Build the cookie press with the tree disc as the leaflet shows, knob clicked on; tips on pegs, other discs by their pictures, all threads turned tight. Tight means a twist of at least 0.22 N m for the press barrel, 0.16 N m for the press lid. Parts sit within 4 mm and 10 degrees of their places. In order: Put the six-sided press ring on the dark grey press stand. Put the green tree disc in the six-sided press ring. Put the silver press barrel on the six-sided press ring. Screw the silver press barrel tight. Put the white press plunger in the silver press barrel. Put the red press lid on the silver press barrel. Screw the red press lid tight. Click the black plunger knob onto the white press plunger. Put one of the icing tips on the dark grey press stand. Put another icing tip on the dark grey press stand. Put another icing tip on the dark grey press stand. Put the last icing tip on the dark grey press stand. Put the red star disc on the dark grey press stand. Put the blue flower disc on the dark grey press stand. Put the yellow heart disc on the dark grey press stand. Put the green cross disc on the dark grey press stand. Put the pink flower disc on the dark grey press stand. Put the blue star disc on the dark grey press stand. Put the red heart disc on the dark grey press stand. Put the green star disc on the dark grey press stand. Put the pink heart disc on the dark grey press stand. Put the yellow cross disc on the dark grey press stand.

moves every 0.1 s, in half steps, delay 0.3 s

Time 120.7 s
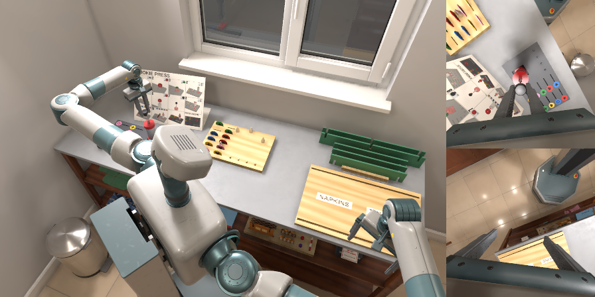C550 R606750347500600500439500580128e596695263 L391779544500600500427500431030e343703473

L499516498
L499510498
hold
hold
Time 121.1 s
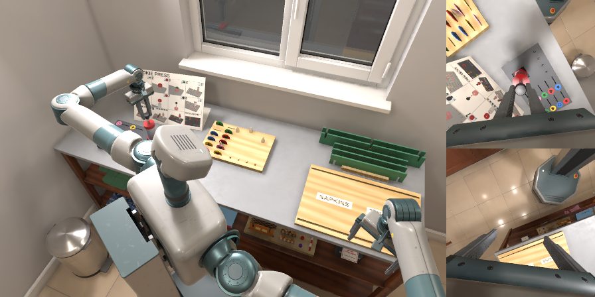C550 R606750347500600500439500580128e596695263 L392783543500600500427500431030e343703474

hold
L499506498
L499514498
L499518498e505506507
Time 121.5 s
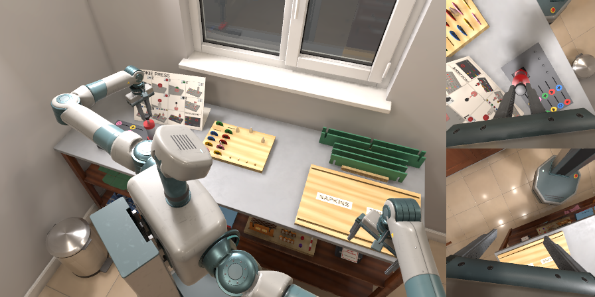C550 R606750347500600500439500580128e596695263 L392784543500600500427500431030e343703474

L499522498e501510504
L499524498
hold
hold
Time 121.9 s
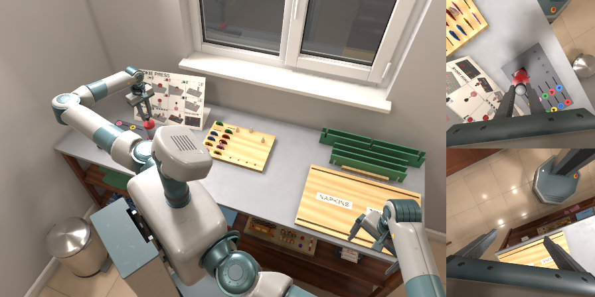C550 R606751346500600500439500580128e596695263 L392785543500600501427500431030e344703474

L497520499
L497504499
L497488499
L497472499
L499458498
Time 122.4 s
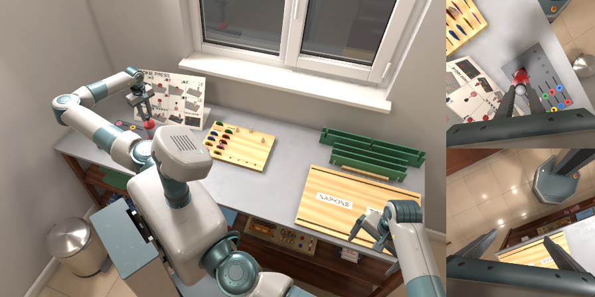C550 R607751346500600500439500580128e596695263 L392785543500600501427501431030e344704474

L500464496
hold
L499492498
hold
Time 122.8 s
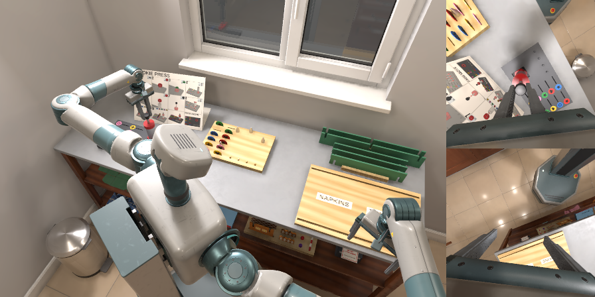C550 R606750347500600500439500579128e596695263 L391782543500600500427500431030e343704473

hold
hold
hold
hold
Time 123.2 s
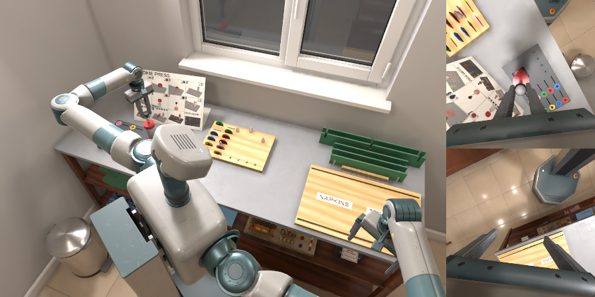C550 R606750347500600500439500580128e596695263 L392780543500600500427500431030e343703473

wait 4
L499508498
L499520496
L499526496
L499524496
L499516498
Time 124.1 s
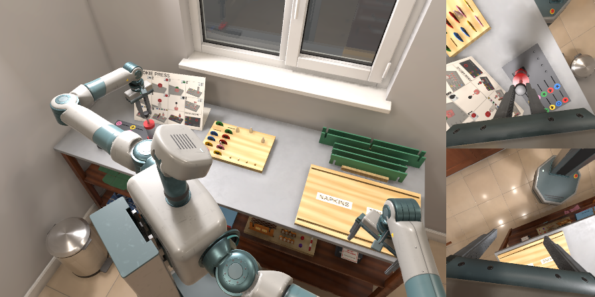C550 R606750347500600500439500580128e596695263 L392780543500600500427500431030e343703473

hold
hold
hold
L499498498500500500514
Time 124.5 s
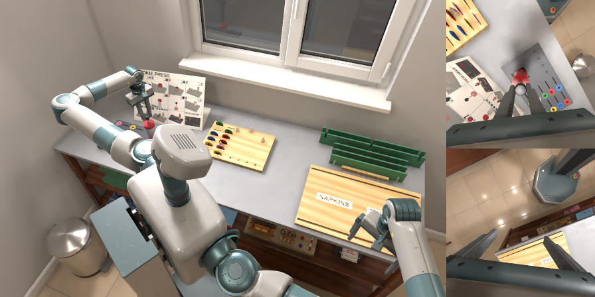C550 R606750347500600500439500580128e596695263 L391785543500600500427500431030e343703474

hold
hold
hold
hold
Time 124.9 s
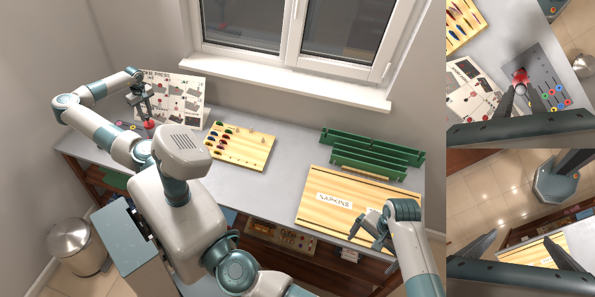C550 R606750347500600500439500580128e596695263 L391785543500600500427500431044e343703474

hold
L501468497e500508500
L507440497
L537432496500498500500
L571446496501496502497
L604480499499494503500
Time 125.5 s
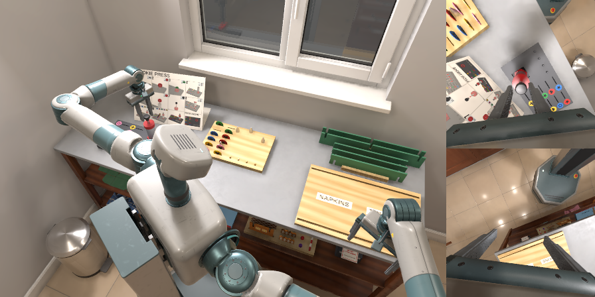C550 R606750347500600500439500580128e596695263 L392781543500600500427500431044e343704473

L621510498498492501500
L629530500500492500500
L628536498500492500500
L627536496500494500500
